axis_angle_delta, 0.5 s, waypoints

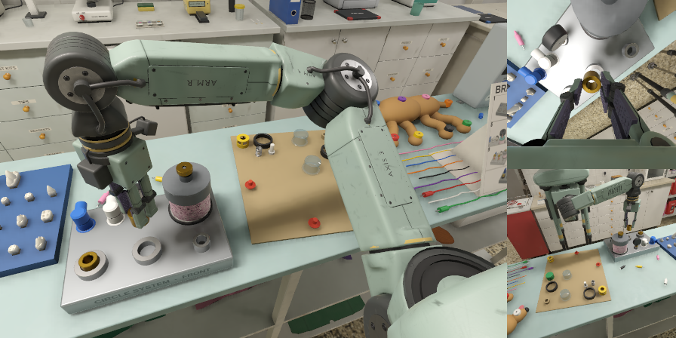R 532 347 165, 0 0 -100, -65 -76 0, 31. Base. Camera 192 255 558, 68 -24 -69, -28 -96 5

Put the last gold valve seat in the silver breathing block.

position: -1.7 0.4 -5.4; rotation: 0.15 0.24 0.96 1.0; gripper: 2.8
base: 0.0 0.0 0.0
